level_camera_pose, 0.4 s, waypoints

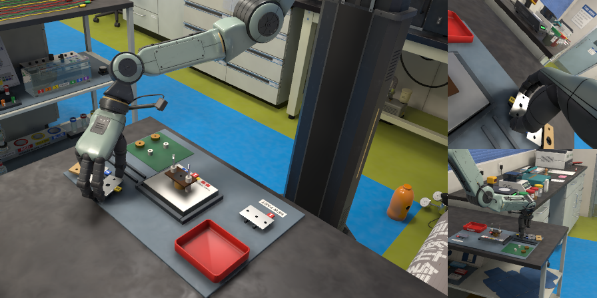R -220 615 749, 0 100 -1, -39 0 -92, 67, tips 19 13 149, 31 99 150, 9 99 150, -13 51 67. Base. Camera 641, 4 56 83, 100 -8 0
R445654437500600499461500408067t500500500i500500500m500500500r500500500 B500500500

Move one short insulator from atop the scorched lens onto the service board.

R445648437500600499461500408076t500495500i500504500m500504500r500499507
